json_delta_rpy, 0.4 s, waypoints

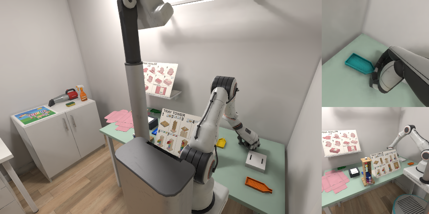R 712 -62 798, 17 1 -99, 10 -99 0, 4, tips 24 48 155, 25 84 157, 9 61 106, -14 57 94, -30 56 85. Base. Camera -343 -207 1561, 66 62 -42, 66 -75 -5

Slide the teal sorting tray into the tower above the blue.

{"arm": {"position": {"x": -0.5, "y": -0.4, "z": 15.7}, "rotation": {"roll": -0.1, "pitch": -0.2, "yaw": 0.3}, "grip": 0.00, "thumb": {"thumb_x": 2.2, "thumb_y": 13.0, "thumb_z": -7.5}, "index": {"index_x": 2.7, "index_y": -13.1, "index_z": -7.7}, "middle": {"middle_x": 0.0, "middle_y": -0.6, "middle_z": -6.2}, "ring": {"ring_x": 0.0, "ring_y": 0.0, "ring_z": -5.4}, "little": {"little_x": 0.7, "little_y": 0.5, "little_z": -5.3}}, "base": {"forward": 0.0, "left": 0.1, "turn_left": 0.0}}
